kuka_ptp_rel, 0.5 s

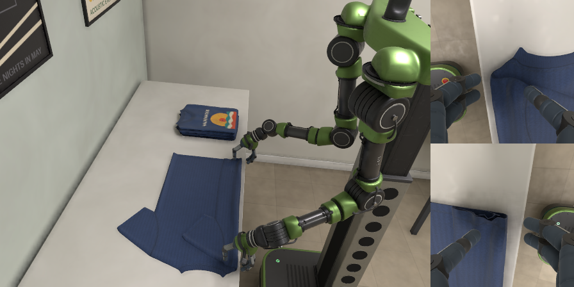R joints 25 -20 100 43 -39 120, 420 -310 35, 25 0 -97, -96 -17 -24, 56, tips 0 -37 146, 12 36 147, -12 36 147. L joints 25 -19 99 44 -39 119, 422 313 35, 25 0 -97, 95 -17 25, 56, tips 0 37 145, 12 -36 147, -12 -36 146. Torso joints 755. Base. Camera 477 1119 1175, 5 -80 -59, -99 -10 5

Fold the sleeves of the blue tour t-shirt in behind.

R: PTP_REL {A1 -1.52, A2 0.50, A3 7.34, A4 -8.12, A5 -6.24, A6 10.34}
R: GRIP(56.0)
L: PTP_REL {A1 -1.11, A2 0.56, A3 7.36, A4 -7.97, A5 -6.86, A6 10.41}
L: GRIP(56.3)
